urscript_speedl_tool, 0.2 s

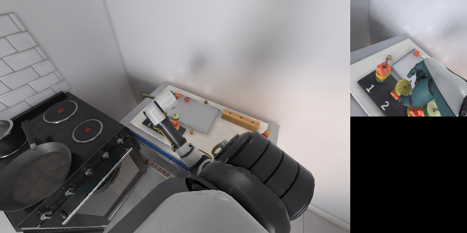R -64 538 481, -20 98 4, 21 0 98, 32, tips 14 13 125, 15 77 126, 6 44 67, -10 41 60, -22 40 54. Base. Head -43 50. Camera 689, 0 77 64, 100 0 0

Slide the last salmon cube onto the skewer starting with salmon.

speedl(in_tool([-0.067, 0.114, -0.044, -0.01, 0.14, 0.00]), a=5)
rq_move(156)
set_thumb([-0.003, 0.018, 0.000])
set_index([0.000, -0.008, -0.005])
set_middle([0.000, 0.000, 0.017])
set_ring([0.000, 0.000, 0.005])
set_little([0.000, 0.000, 0.000])
set_base([0.000, 0.000, 0.00])
set_head([0.00, 0.00])
